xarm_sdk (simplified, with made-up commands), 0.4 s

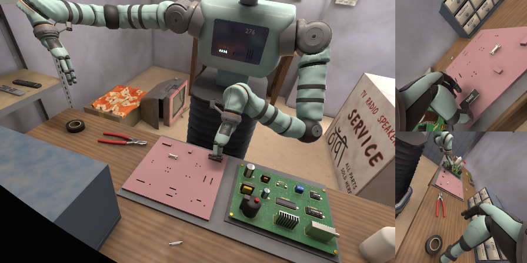R 400 -500 201, -1 0 -100, 51 86 0, 81, tips 13 -10 103, 18 89 104, 3 90 105. L 386 42 45, 0 0 -100, -100 0 0, 14, tips 14 -21 90, 14 -58 92, 5 -36 62. Camera 888 86 525, -76 -18 -62, -32 94 11
right.set_servo_cartesian([399.6, -500.2, 201.4, -179.8, -0.3, 149.7])
right.set_gripper_position(850)
right.move_thumb(12.6, -10.4, 103.3)
right.move_index(17.8, 89.0, 104.3)
right.move_middle(3.4, 89.6, 105.3)
left.set_servo_cartesian([386.4, 41.7, 45.3, 180.0, 0.1, -90.1])
left.set_gripper_position(144)
left.move_thumb(14.1, -20.9, 90.4)
left.move_index(14.3, -57.8, 91.7)
left.move_middle(5.5, -36.5, 61.9)

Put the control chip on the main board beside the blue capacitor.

right.set_servo_cartesian([399.7, -500.0, 201.4, -179.8, -0.3, 149.7])
left.set_servo_cartesian([387.5, 42.5, 42.6, 180.0, 0.1, -90.1])
left.set_gripper_position(145)
left.move_thumb(14.2, -21.1, 90.4)
left.move_index(13.9, -57.6, 91.6)
left.move_middle(5.4, -36.5, 62.0)
